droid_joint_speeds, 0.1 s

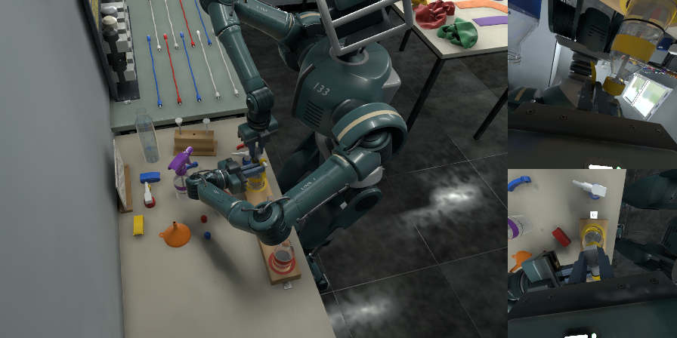R joints 121 6 -118 127 -76 54 5, 262 -6 187, 0 0 -100, -97 -24 0, 20. L joints 69 20 -103 78 -28 101 -109, 262 39 160, -97 -20 -10, 21 -97 -11, 6. Torso joints 400. Base. Camera 523 753 1087, -20 -60 -78, -96 27 4

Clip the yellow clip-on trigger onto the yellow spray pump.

[0.00, 0.00, 0.00, 0.00, 0.00, 0.00, 0.00, 1.00, 0.00, 0.00, 0.00, 0.00, 0.00, 0.00, 0.00, 1.00, 0.000, 0.000, 0.000, 0.00]
